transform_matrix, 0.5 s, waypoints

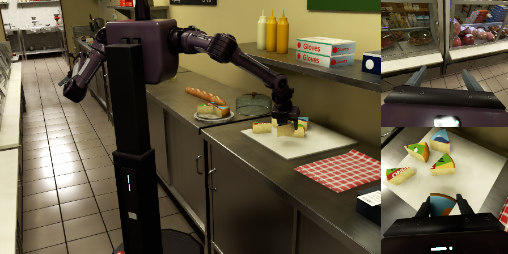R 220 -626 106, 57 -1 -82, -2 -100 0, 60. L 113 627 252, -43 70 -57, 85 52 0, 89. Base. Camera -1421 -1027 688, 83 46 -33, 47 -88 -5
right matrix: 0.820 -0.017 0.572 0.220 -0.011 -1.000 -0.013 -0.626 0.573 0.004 -0.820 0.106; gripper: 0.060
left matrix: -0.299 0.854 -0.426 0.113 0.484 0.521 0.703 0.627 0.822 0.004 -0.569 0.252; gripper: 0.089
base: 0.000 0.000 0.000

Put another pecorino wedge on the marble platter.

right matrix: 0.814 -0.082 0.575 0.321 -0.066 -0.997 -0.048 -0.461 0.577 0.001 -0.817 0.120; gripper: 0.051
left matrix: -0.298 0.854 -0.427 0.114 0.486 0.521 0.702 0.628 0.822 0.002 -0.570 0.252
